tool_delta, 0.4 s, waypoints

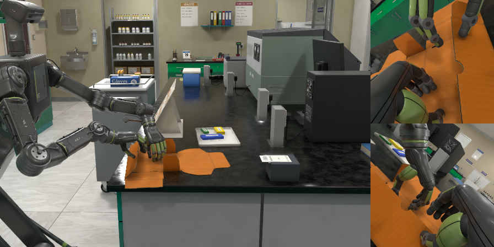R -209 531 1584, 40 89 24, 77 -47 43, 29, tips 16 26 124, 21 70 125, 4 70 125, -12 71 122, -27 72 109. L -154 583 1675, 0 100 -1, -48 1 88, 36, tips 16 -23 123, 20 -73 125, 4 -75 125, -12 -76 122, -27 -78 109. Base. Camera 600, 0 25 97, 100 1 0

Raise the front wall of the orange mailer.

R500491492504499501495t498505499i500500500m500500500r500501500l500500500 L502504513499501500504t500503501i500499500m500500501r500500500l500500500 B500500500
